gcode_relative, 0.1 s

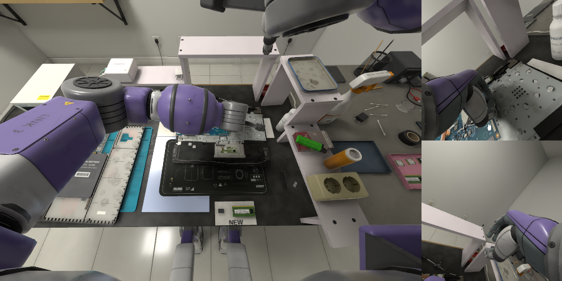R 481 -124 337, 38 -16 -91, 84 -34 42, 24, tips 15 28 124, 24 67 125, 6 66 125, -10 40 66. L 492 -89 19, 5 -1 -100, -99 16 -5, 0, tips 17 -39 106, 20 -52 107, 6 -44 65, -10 -41 58. Base. Head 0 63. Camera 165 0 499, 45 0 -89, 0 -100 0

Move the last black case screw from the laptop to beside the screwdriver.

T1 G91 G1 X0.0 Y0.0 Z0.0 A0.0 B0.0 C0.0 S23.8
T2 G91 G1 X0.0 Y0.1 Z3.8 A0.0 B-0.1 C-0.4 S0.0
